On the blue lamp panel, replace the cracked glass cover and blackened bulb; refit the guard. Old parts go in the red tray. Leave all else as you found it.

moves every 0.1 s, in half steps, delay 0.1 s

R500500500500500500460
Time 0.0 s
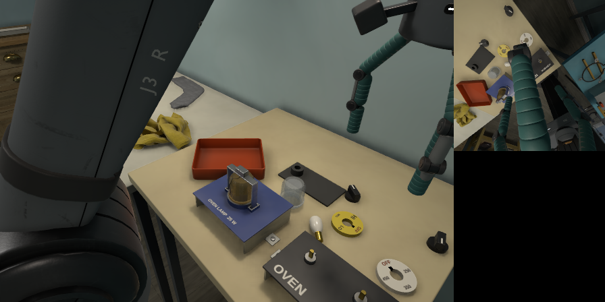C535 R555555318499600499563500423128e502482293

R493504507500504500460
R481508515500512500460
R462516529500524500460
R441526545500538500460
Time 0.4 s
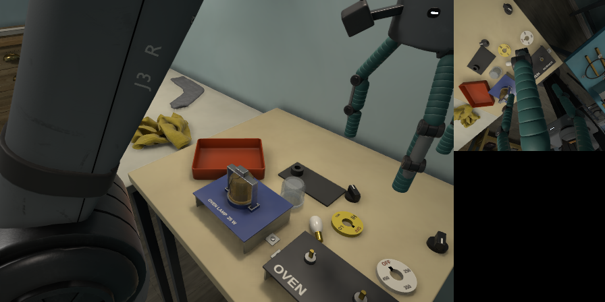C535 R552556320499600500558500419110e500481294

R427532556500546500460
R420534560500550500460
R418534562500552500460
R417536563500554500460
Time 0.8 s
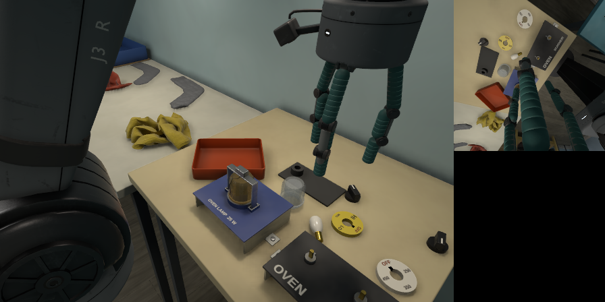C535 R536563332499600500527500404074e489479300

R418536562500552500466
R417536563500552500500
R421536558500550500500
R426538554501548502500
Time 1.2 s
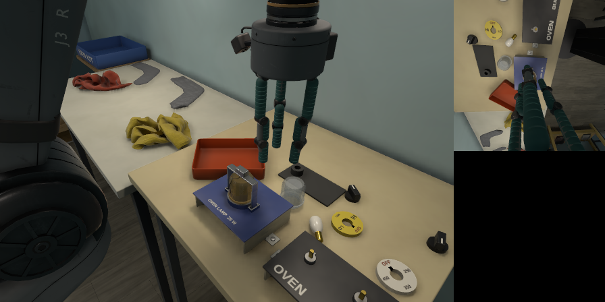C535 R518571345500600499488499401038e478478308

R444542543501536502500
R465546527500522500500
R484546512500512500500
R495542503
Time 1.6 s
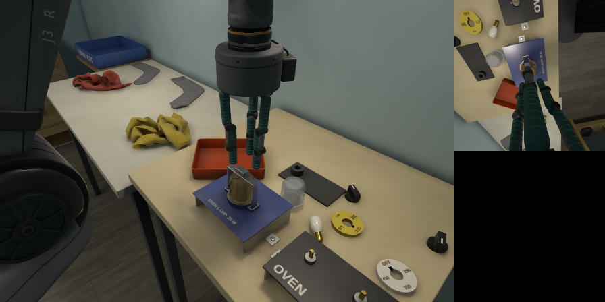C535 R507581353499600499466499406036e472479315

R500532500
R500520500
R500508500
hold
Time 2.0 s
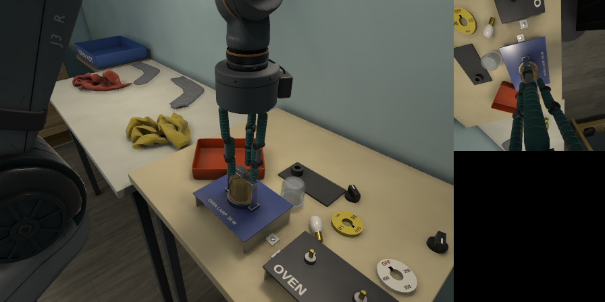C535 R507587353499600499465499406036e473481318

hold
R500500500
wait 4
R500502500502500499500
R500506500
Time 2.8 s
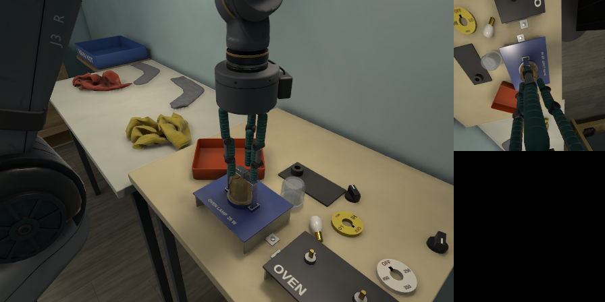C535 R507587353499600499465499406036e474481318

R500506500
R501506502
R501506502
R500508500
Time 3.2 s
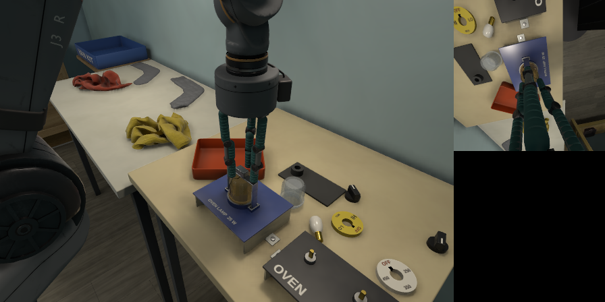C535 R507588353500600500465500406036e474481318

R500510500
R500510500
R500500500
hold
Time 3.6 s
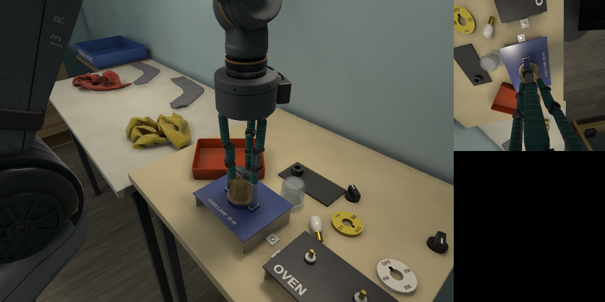C535 R507589353500600500465500406036e474481318

hold
hold
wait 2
R500500500500500500473
hold
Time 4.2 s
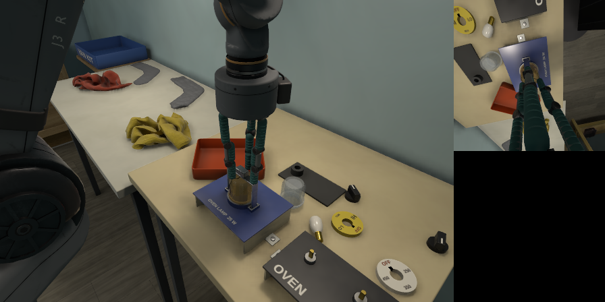C535 R507589353500600500465500406036e474481318

hold
hold
hold
hold
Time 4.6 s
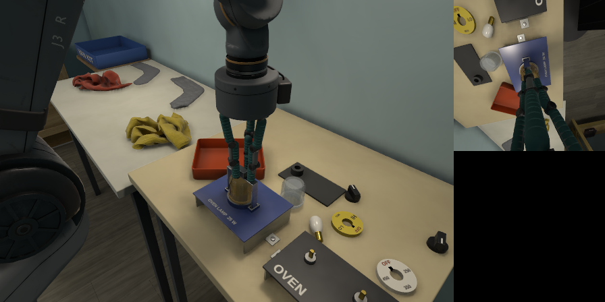C535 R507589353500600500465500406019e474481318

hold
hold
hold
hold
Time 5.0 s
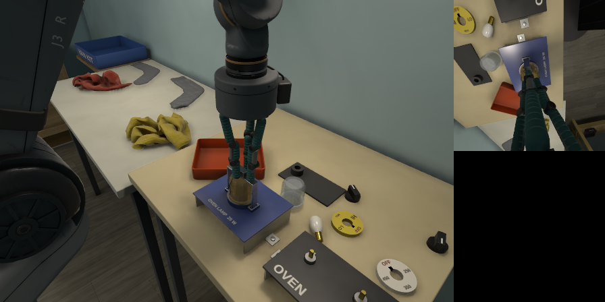C535 R507589353500600500465500406018e474481318

R502498499
R502494499
R502490499
R500488500
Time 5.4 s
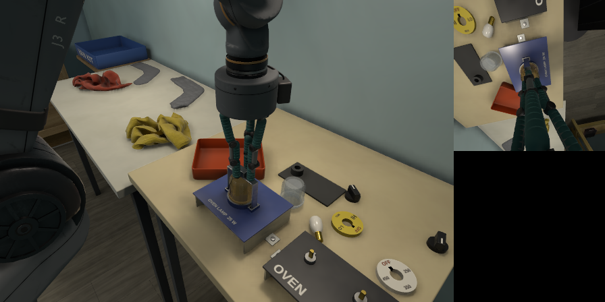C535 R507589353500600500465500406017e474481318

R498486501
R498486501
R500486500
R502486499
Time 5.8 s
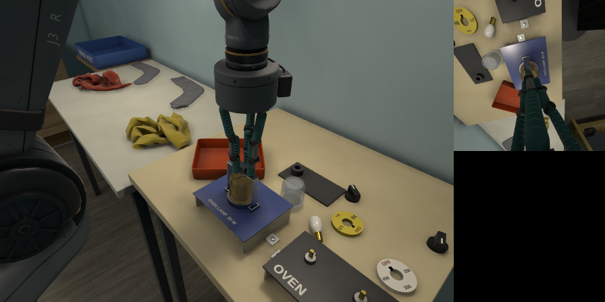C535 R507586353500600500465500406017e473480317

R500490500
R500494500
R500498500
hold
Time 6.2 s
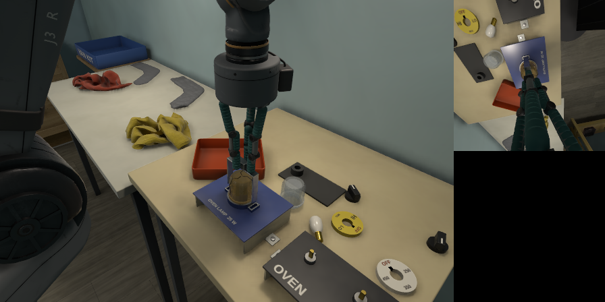C535 R507584353500600500465500406017e472480316

hold
R490500492
R477500482
R457500466
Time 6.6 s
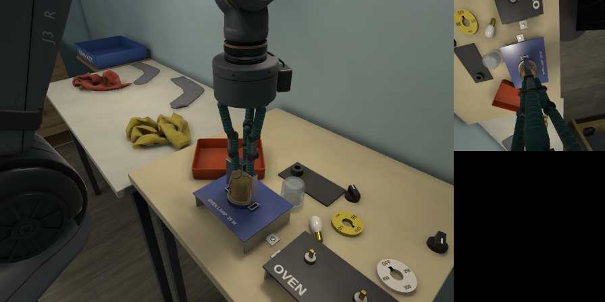C535 R506584352500600500465500406017e472479315

R442502454
R435506446
R434514449
R449532461
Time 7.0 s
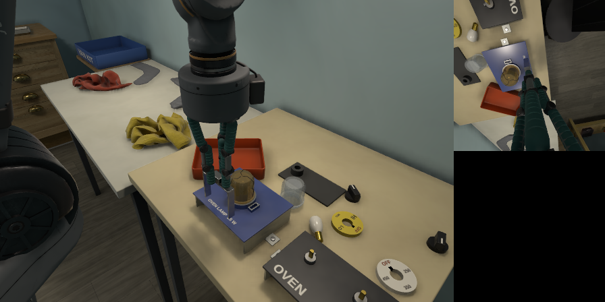C535 R494585342500600501465501406017e462475308

R468548475
R485556488
R495556496
R500542500
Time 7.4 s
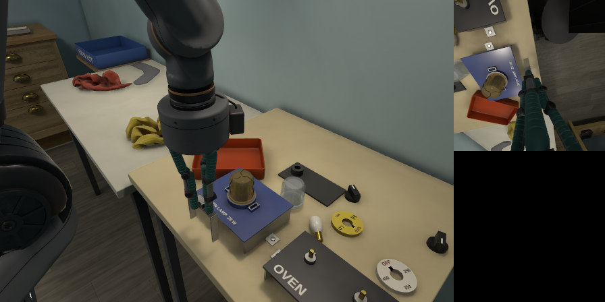C535 R487595337500600500465500406017e461475309

R500528500
R500514500
R500508500
hold
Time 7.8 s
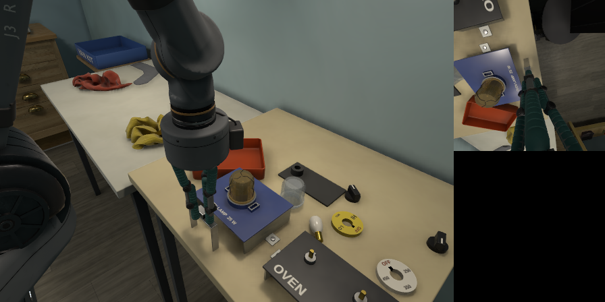C535 R487600337500600500465500406017e465477313

hold
R503500501500500500516
R501498502
R500498500
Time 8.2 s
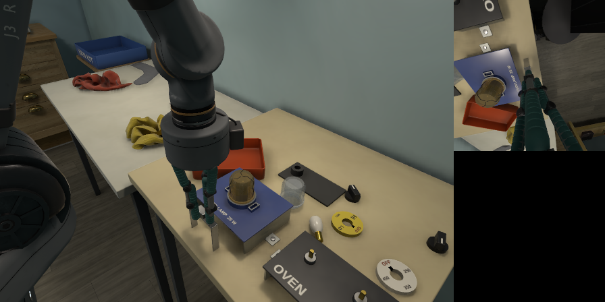C535 R487600337500600500465500406019e465477313

hold
hold
hold
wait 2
R500490500
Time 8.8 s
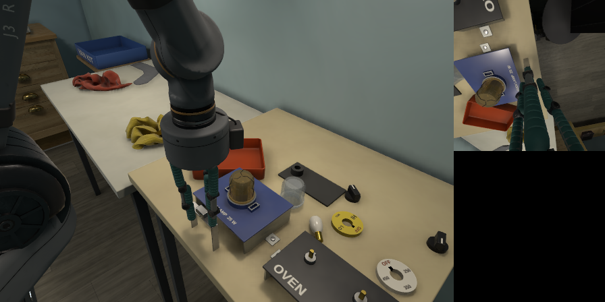C535 R487600337500600500465500406034e464477313

R501476502500502500533
R506456506500516500500
R515442512500532500500
R531446530500558500500
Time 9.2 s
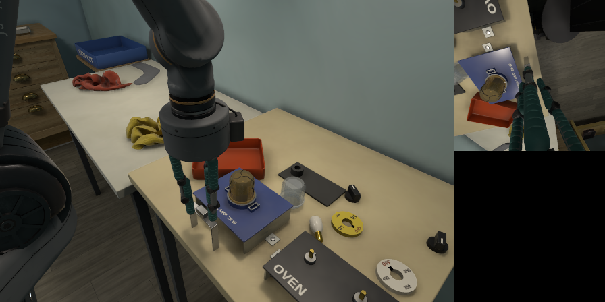C535 R488595338500600500460500408038e461476310

R548460545501580502500
R562482560501592502500
R566504562501596502500
R554526551500598500500
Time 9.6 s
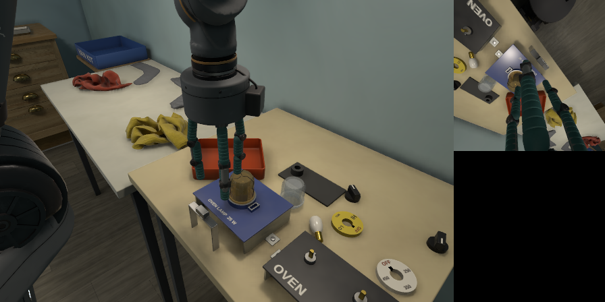C535 R497586347500600500419500442067e464477312

R537540536500598500500
R519548519502596499500
R507548507502588499500
R500538500502566499500
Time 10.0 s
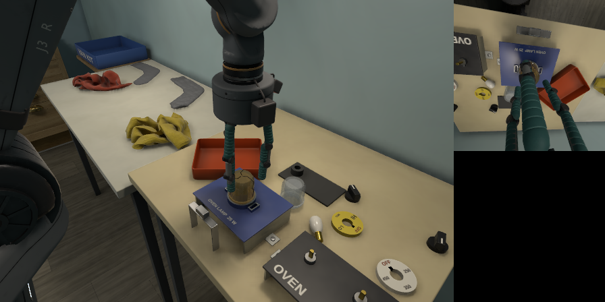C535 R506594355499600500401499510067e472484322

R500524500502542499482
R500512500502520499500
hold
hold
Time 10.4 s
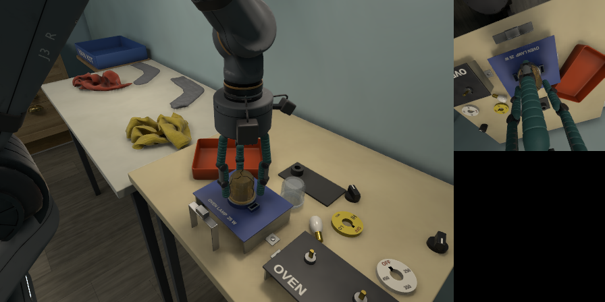C535 R506599355500600500410500545062e473487324

hold
R501500502
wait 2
R501500502499472498494
R501500502499440498500
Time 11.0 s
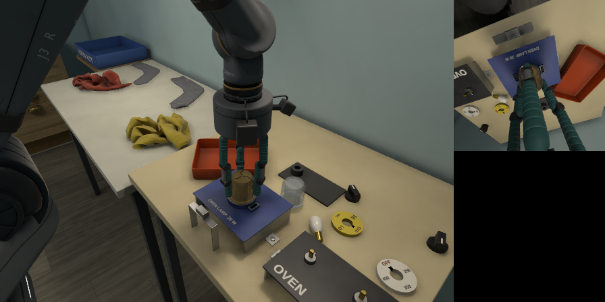C535 R506599355500600500411500545050e473487324

R501498502500414500500
R501498502500396500500
R501498502499390498500
R500498500499388498500
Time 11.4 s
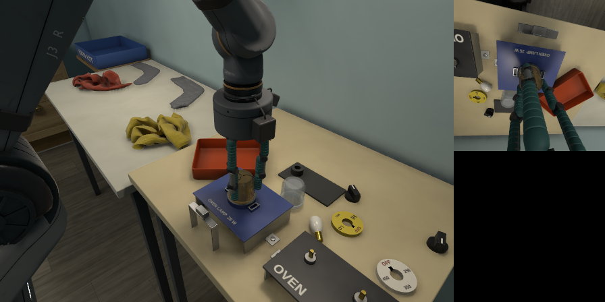C535 R506599355500600500401500487050e474486324

R500498500499388498500
R500498500501388497500
R500498500501388497500
R500498500501388497500
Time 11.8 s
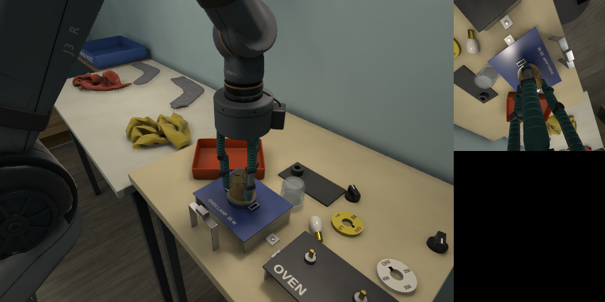C535 R506599355499600500444500417050e476485323

R500498500501390497500
R500498500501388497500
R500498500501388497500
R501498502501390497500
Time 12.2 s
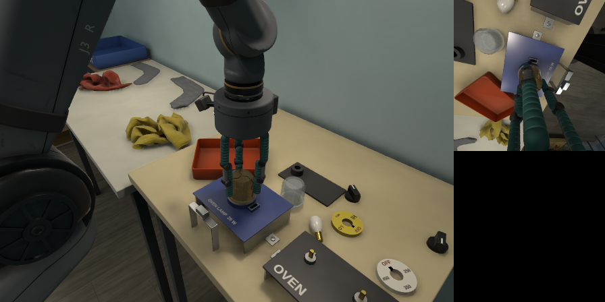C535 R506599355499600500524500403050e479484322

R501498502501390497500
R501498502502388496500
R501498502502388496500
R501498502502388496500
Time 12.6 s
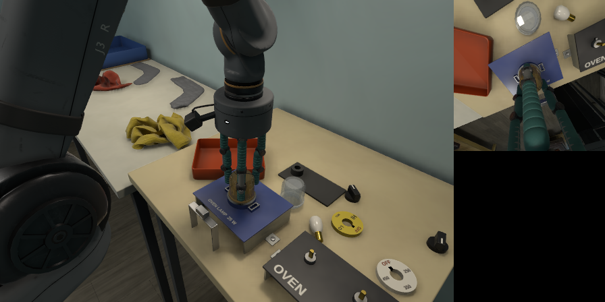C535 R506599355499600499588501453050e481484321

R501498502501390497500
R501498502501388497500
R501498502501388497500
R501498502501388497500
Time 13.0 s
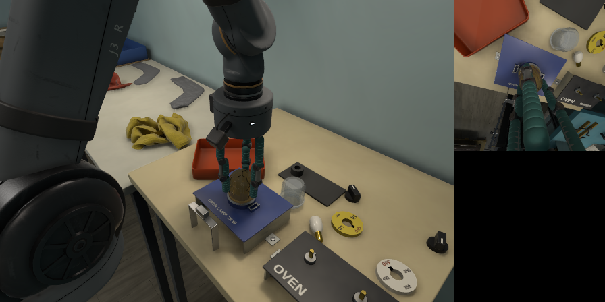C535 R506599355499600499594501534050e483484319

R501498502501388497500
R501498502502388496500
R499498503502388496500
R499498503501392497500
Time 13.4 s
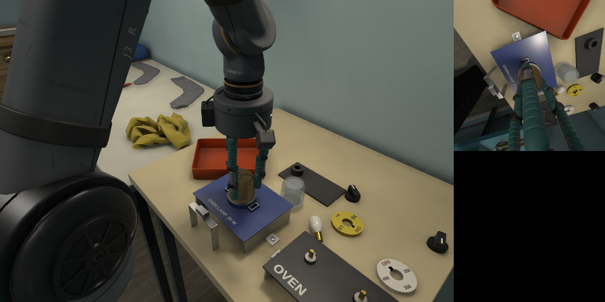C535 R506599355499600499536501593050e485484318

R499498503501406497500
R499498503502428499500
R499498503502460499500
hold
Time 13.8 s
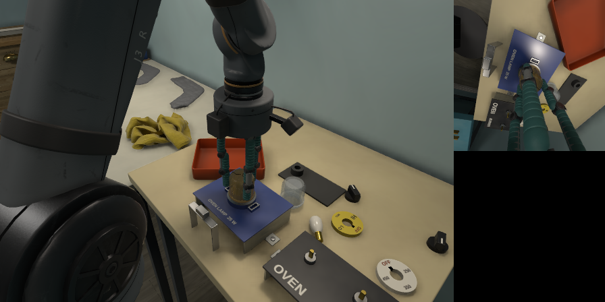C535 R506599355499600499469501595050e486484317

hold
R500500500500500500500
hold
hold
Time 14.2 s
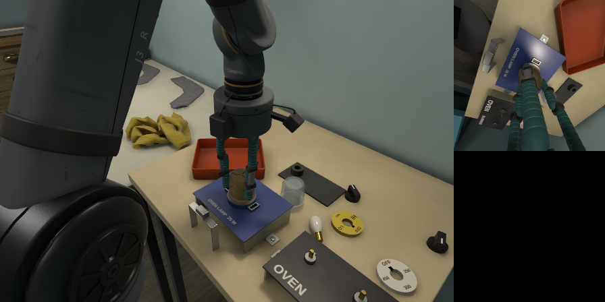C535 R506599355499600499463501593050e486485317

hold
R498498501502528499511
R499498503502560499500
R500498500502586499500
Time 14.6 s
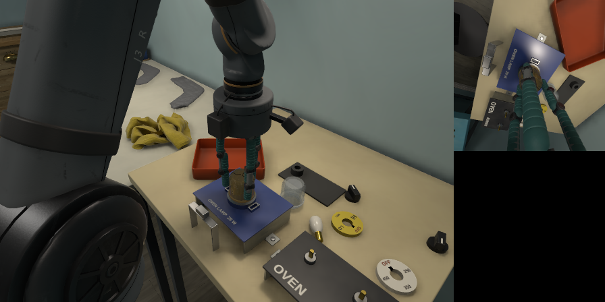C535 R506598355500600500476500597055e486484316

R501500497500602500500
R501502497501610502500
R500502500501612502500
R500500500501610502500
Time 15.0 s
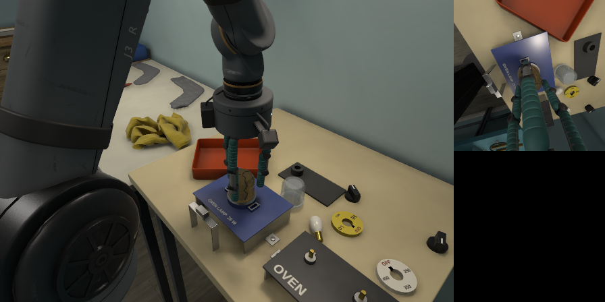C535 R506598355500600501550499587061e485484317

R500500500498612501500
R500500500498610501500
R500500500500610500500
R500500500501610502500
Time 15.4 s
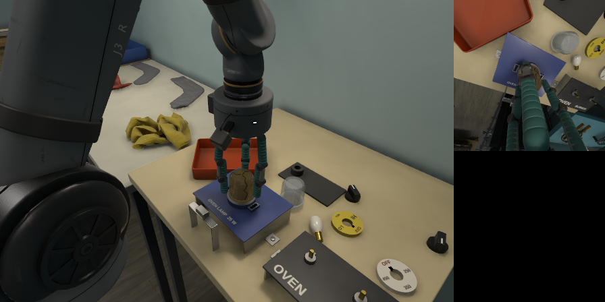C535 R506598355500600500598500521061e483484319

R500500500501610502500
R500500500500610500500
R500500500500612500500
R500500500500610500500
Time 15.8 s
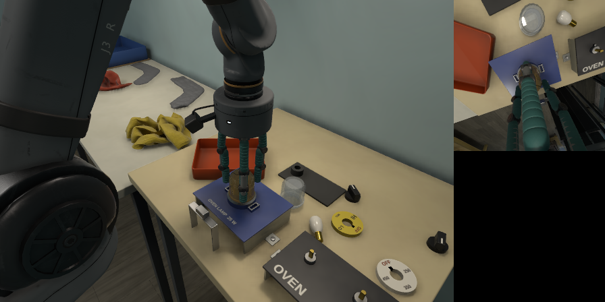C535 R506598355500600500581500442061e481483320

R502500499500610500500
R500500500500610500500
R500500500500612500500
R500500500500612500500
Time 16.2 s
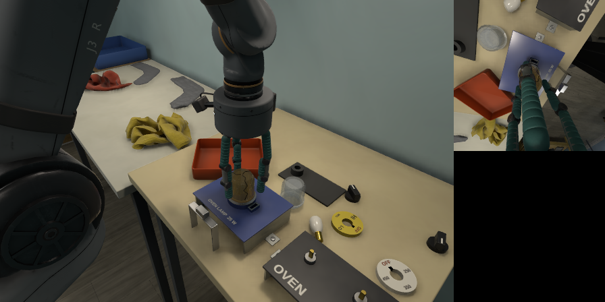C535 R506598355500600500512500401061e479484321

R500500500502610499500
R499500498502610499500
R499500498501610502500
R500500500501612502500
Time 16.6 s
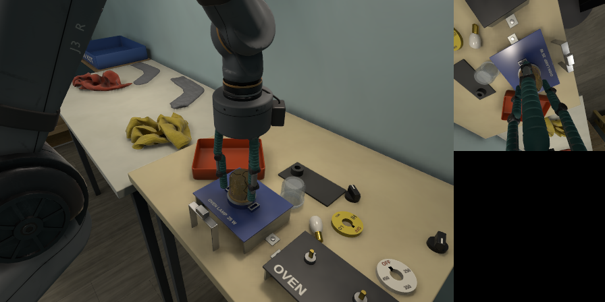C535 R506598354500600500435500424061e477484322

R501500502500612500500
R500500500500610500500
R500500500500608500500
R500500500500592500500
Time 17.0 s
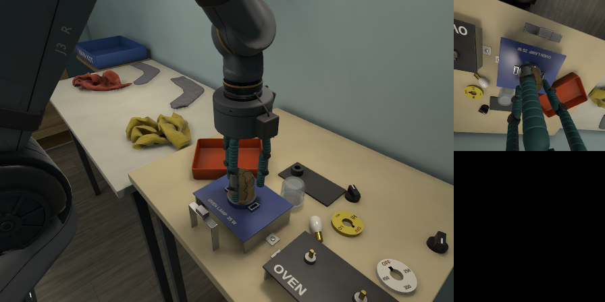C535 R506598354500600500400500497061e475485323

R500500500500566500486
R500500500500512500500
R500500500500458500500
R500500500500418500500
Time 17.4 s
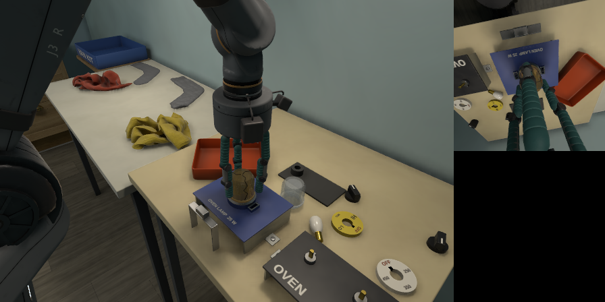C535 R506598355500600500404500527052e474486323

R499498498499396498500
R499498498499390498500
R501498497499388498500
R501498497497388499507
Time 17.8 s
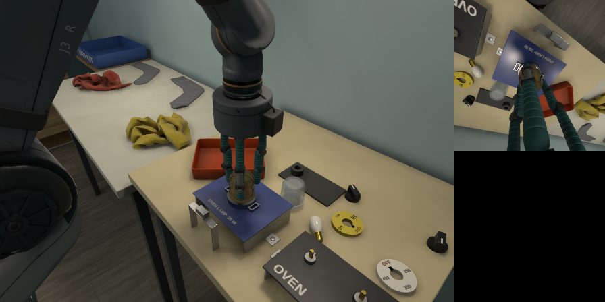C535 R506598355500600501411501454050e475484323

R501498497497388499500
R501498497499390498500
R501498497499388498506
R501498497499390498500
